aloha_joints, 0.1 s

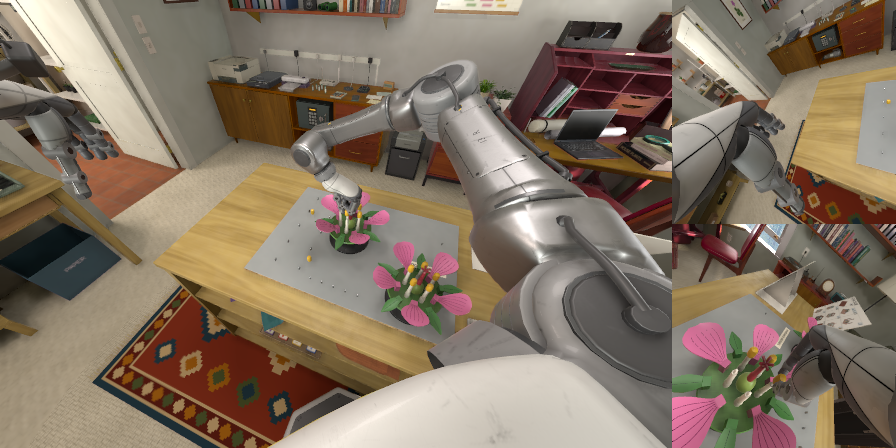R joints 90 48 -108 74 -77 99 -9, 591 -288 188, 0 -1 -100, -68 -73 1, 2, tips 16 37 134, 17 62 135, 7 49 67, -11 47 60. L joints 79 66 -45 129 74 -99 76, 587 193 483, 0 0 -100, -100 0 0, 104, tips 9 10 133, 25 -112 135, 6 -113 135, -11 -113 131. Torso joints 835. Base. Head -25 47. Camera 129 -33 694, 62 -29 -73, -42 -91 0
[1.374, 1.145, -0.781, 2.255, 1.285, -1.730, 1.325, 1.00, 0.009, 0.010, 0.133, 0.025, -0.112, 0.135, 0.006, -0.113, 0.135, -0.011, -0.113, 0.131, 1.571, 0.845, -1.877, 1.299, -1.349, 1.725, -0.156, 0.02, 0.016, 0.037, 0.134, 0.017, 0.062, 0.135, 0.007, 0.049, 0.067, -0.011, 0.047, 0.060, 0.835, 0.000, 0.000, 0.000, -0.432, 0.818]

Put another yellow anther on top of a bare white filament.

[1.374, 1.145, -0.781, 2.255, 1.285, -1.730, 1.325, 1.00, 0.009, 0.010, 0.133, 0.025, -0.112, 0.135, 0.006, -0.113, 0.135, -0.011, -0.113, 0.131, 1.568, 0.847, -1.878, 1.303, -1.351, 1.722, -0.154, 0.00, 0.020, 0.067, 0.121, 0.023, 0.034, 0.121, 0.007, 0.049, 0.068, -0.011, 0.046, 0.060, 0.835, 0.000, 0.000, 0.000, -0.433, 0.818]
